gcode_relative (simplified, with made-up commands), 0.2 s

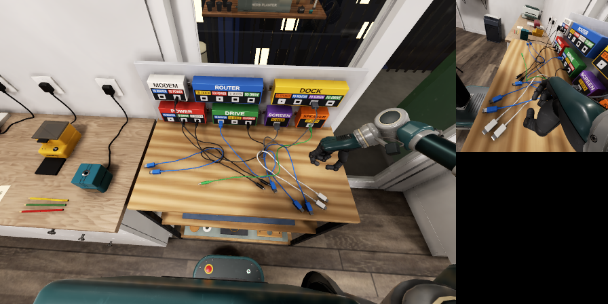R 431 -298 108, -35 17 -92, 32 95 5, 9, tips 17 30 106, 18 64 108, 6 43 74, -10 40 66, -21 39 59. Base. Head 3 57. Camera 122 -2 666, 54 3 -84, 5 -100 0

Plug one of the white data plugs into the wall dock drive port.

G91 G1 X-6.4 Y-0.2 Z-7.3 A-0.2 B0.0 C8.2 S9.7
